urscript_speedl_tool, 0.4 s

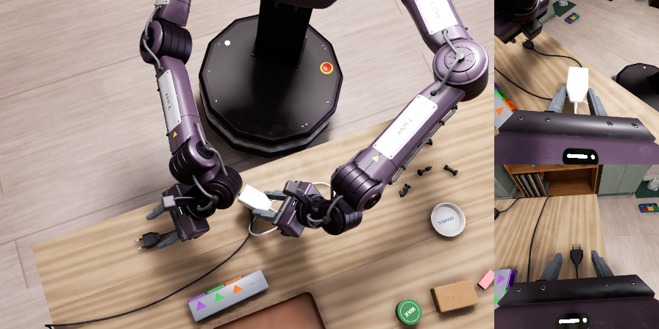R -143 1167 197, -66 70 -28, -40 -1 92, 56. L 87 1170 255, -64 72 25, 49 14 86, 41. Camera 1236, 4 96 28, 100 -4 0

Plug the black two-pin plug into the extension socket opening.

speedl(in_tool([0.004, -0.004, 0.007, -0.07, -0.02, 0.07]), a=5) # right
rq_move(125) # right
speedl(in_tool([-0.001, -0.001, -0.001, 0.00, 0.00, 0.00]), a=5) # left
rq_move(182) # left
